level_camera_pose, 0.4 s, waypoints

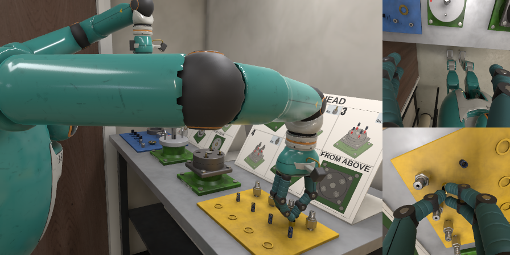R 224 315 556, 0 100 1, -98 0 -21, 0, tips 0 -9 145, 12 7 147, -12 5 146. L -155 81 942, 0 100 0, 49 0 -87, 126, tips 0 75 145, 12 -74 147, -12 -74 147. Base. Camera 355, 1 23 97, 100 -2 0
R556579389500600501402500479000t500500500i500500500m500500500 L461520485500600500549500413126t500500500i500500500m500500500 B500500500

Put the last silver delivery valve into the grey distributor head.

R556576389t500504499i500496499m500499500 L461520486500600500549500413126 B499500500
